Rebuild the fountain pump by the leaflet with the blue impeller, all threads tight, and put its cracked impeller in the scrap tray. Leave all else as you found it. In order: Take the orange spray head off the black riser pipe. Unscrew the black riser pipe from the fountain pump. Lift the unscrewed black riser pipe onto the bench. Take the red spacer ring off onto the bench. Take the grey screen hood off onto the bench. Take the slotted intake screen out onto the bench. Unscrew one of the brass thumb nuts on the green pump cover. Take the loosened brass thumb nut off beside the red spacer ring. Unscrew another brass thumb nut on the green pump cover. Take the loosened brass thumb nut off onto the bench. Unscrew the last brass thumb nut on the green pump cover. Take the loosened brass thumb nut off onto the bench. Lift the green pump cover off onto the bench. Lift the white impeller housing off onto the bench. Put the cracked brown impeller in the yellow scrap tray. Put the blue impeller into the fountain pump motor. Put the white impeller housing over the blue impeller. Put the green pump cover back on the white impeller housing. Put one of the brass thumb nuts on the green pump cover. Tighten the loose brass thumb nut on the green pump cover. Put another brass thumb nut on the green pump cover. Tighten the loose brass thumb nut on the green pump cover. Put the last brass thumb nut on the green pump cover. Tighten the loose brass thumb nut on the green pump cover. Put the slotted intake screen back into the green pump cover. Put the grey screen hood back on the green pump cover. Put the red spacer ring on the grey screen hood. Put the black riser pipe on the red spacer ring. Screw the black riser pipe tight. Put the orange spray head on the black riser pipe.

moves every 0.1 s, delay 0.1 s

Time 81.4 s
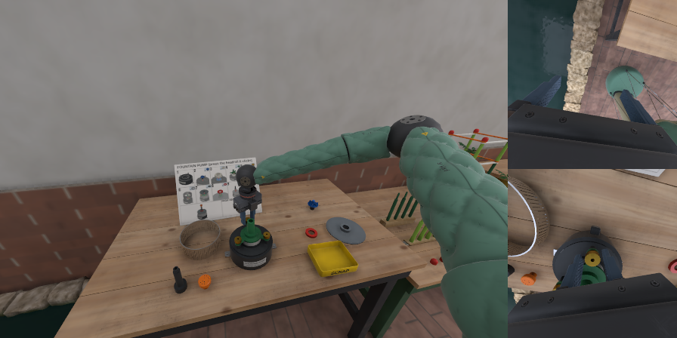C526 R496638401500600500586500551036e610537371 L344581280500600500598500522110e320575167

R501499500500554500500
R501499500500553500500e492496502
R501499499500553500500
R501498499500554500500e491494502
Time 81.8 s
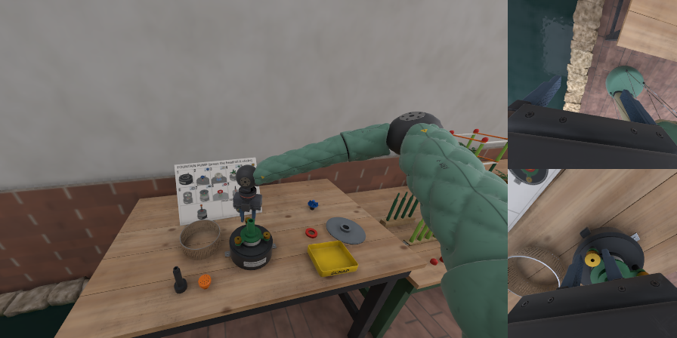C526 R496639401500600500596500473036e609534371 L344581280500600500598500522110e320575167

R501499499500553500500
R501499499500553500500e491494502
R501499499500551500500
R501498500500531500500
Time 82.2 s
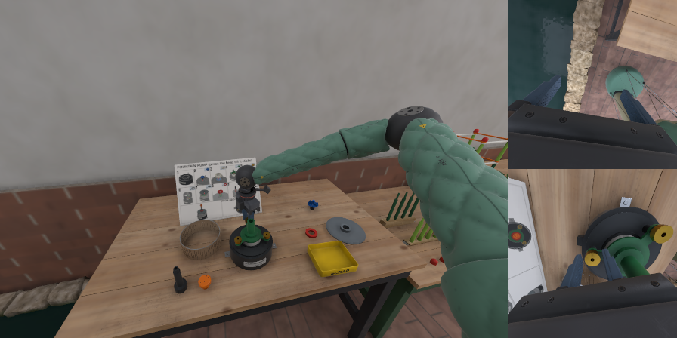C526 R496639401500600500546500411036e607531371 L344582280500600500598500522110e320575167

R501499499500511500500
R502499499
R502499499500500500464
hold
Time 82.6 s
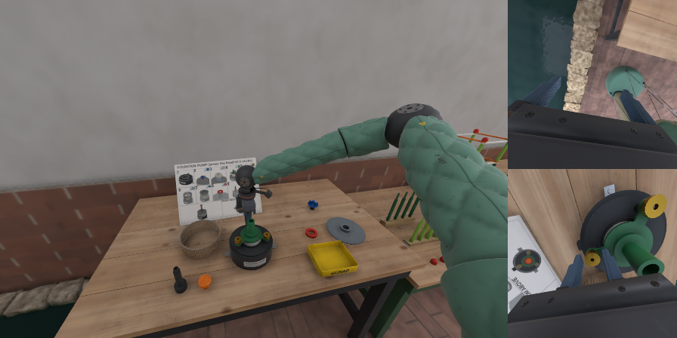C526 R496639401501600500519500402036e606530371 L344582280500600500598500522110e320575167

hold
hold
R500498499500496501500
R500498499500477501500
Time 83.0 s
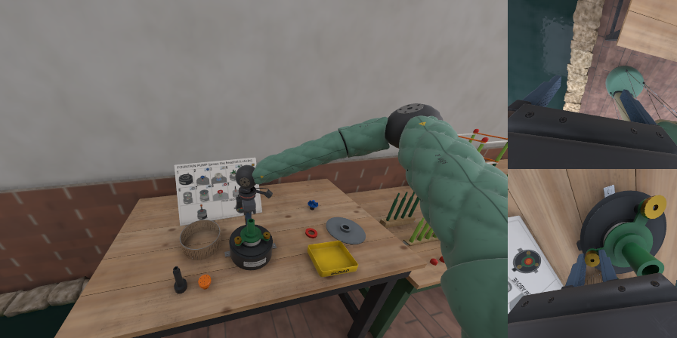C526 R496639401501600500519500402025e606530371 L344582280500600500598500522110e320575167

R501498499500457500500e497508503
R501498499500447500500
R500498499500445500500e498509503
R500498499500447500500
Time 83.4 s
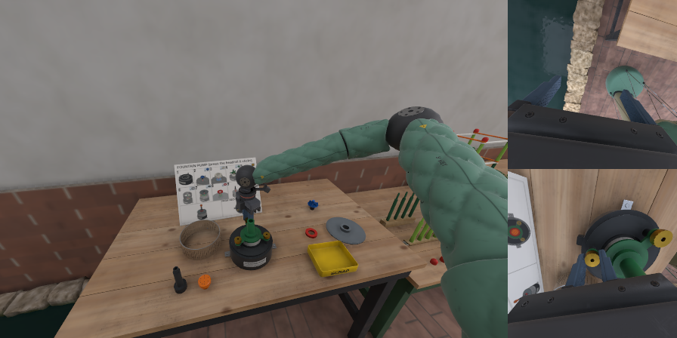C526 R496639401500600500568500426025e608532371 L344582280500600500598500522110e320576166

R500498499500446500500e498508503
R500498499500446500500
R500498499500446500500e499507502
R500498499500448500500
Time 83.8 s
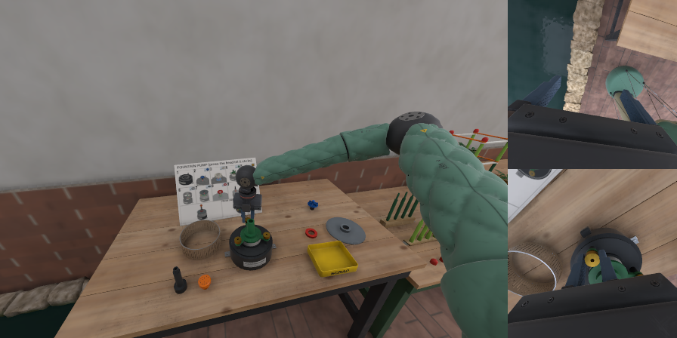C526 R496639401500600500600500500025e609535371 L344582280500600500598500522110e320576166

R500498499500447500500
R500498499500446500500e497507503
R500498499500446500500
R500498499500447500500e496508503
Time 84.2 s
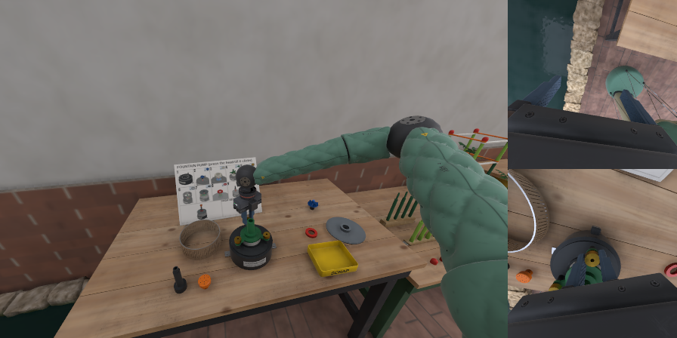C526 R496639401500600500569500573025e610538371 L344581280500600500598500522110e320576166

R500498499500447500500
R500498499500447500500e498505502
R500498499500447500500
R500497499500446500500
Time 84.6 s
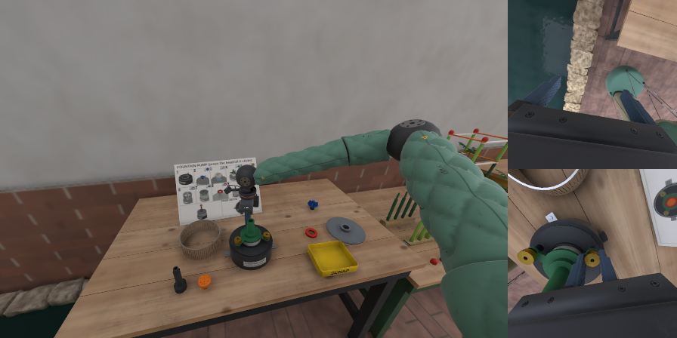C526 R496639401500600500495500600025e611540371 L344581280500600500598500522110e320576166

R500497499500446500500e498505502
R500497499499446500500
R500497499499447500500e495505503
R500496499500446500500
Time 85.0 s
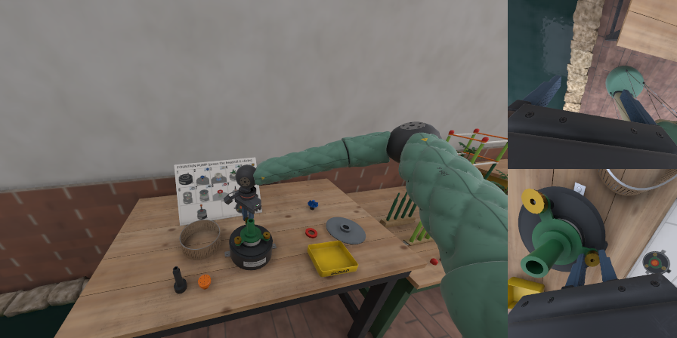C526 R496639401500600500423500564025e612542371 L344581280500600500598500522110e320576166

R500496499500446500500
R501496499500446500500e496504502
R501496499500446500500e495502502
R501496499500447500500e496504502
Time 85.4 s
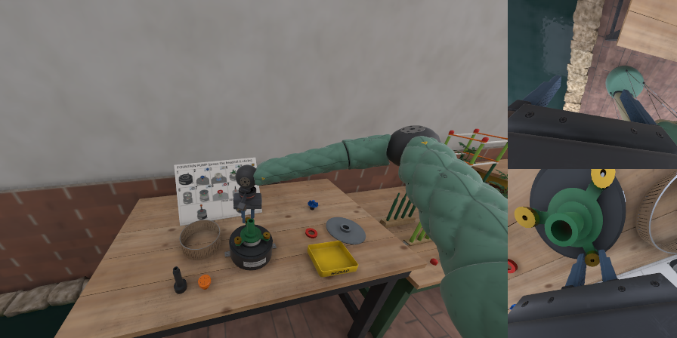C526 R496639401500600500401500487025e612544371 L344582280500600500598500522110e320576166

R500495499500451500500e497503502
R500495499500470500500
hold
hold
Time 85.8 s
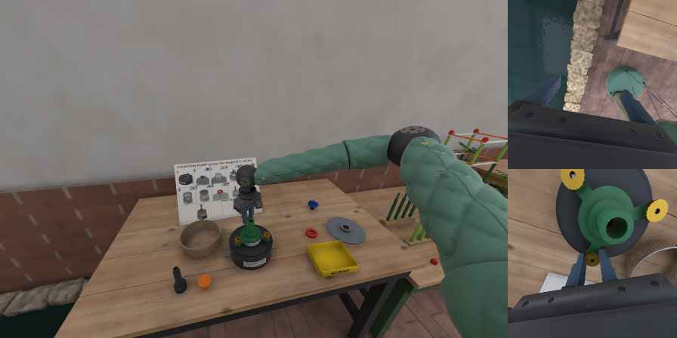C526 R496639401500600500430500429025e613544371 L344581280500600500598500522110e320576166

R501495499500500500500
hold
R501495499500500500511
hold
hold
